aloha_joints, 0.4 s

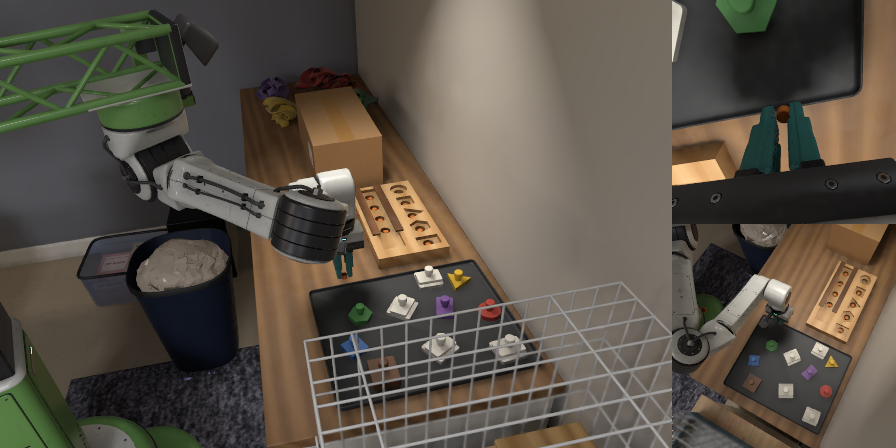R joints 74 93 -120 143 67 -70 2, 652 -90 64, 0 -1 -100, -94 34 0, 14. Torso joints 409. Base. Camera 213 -928 852, 38 73 -57, 86 -50 -7
[1.288, 1.626, -2.096, 2.493, 1.168, -1.223, 0.035, 0.15, 0.409, 0.000, 0.000, 0.000]

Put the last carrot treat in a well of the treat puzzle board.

[1.145, 1.628, -1.967, 2.405, 1.307, -1.271, 0.259, 0.12, 0.409, 0.000, 0.000, 0.000]
